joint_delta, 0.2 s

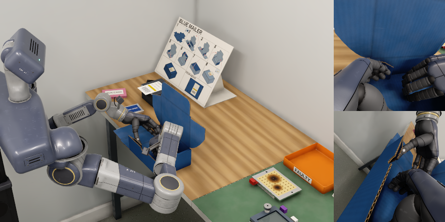R joints 36 75 -88 87 93 -54 -52, 511 -33 17, 25 3 -97, -3 100 2, 73, tips 13 1 124, 19 89 125, 4 90 125, -13 91 122, -28 92 108. L joints 54 35 -68 104 53 -58 43, 515 65 47, 1 -74 -67, -100 -2 0, 81, tips 15 1 125, 21 -96 125, 4 -95 125, -12 -98 121, -28 -98 106. Torso joints 518. Base. Camera -308 -1372 1221, 45 72 -53, 85 -53 0

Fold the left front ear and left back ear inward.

R496487490485498502483497t502504500i502501501m500500500r500500500l500500500 L565494516479604483402505t500503500i500499500m500498500r500500500l500500500 T499 B500500500
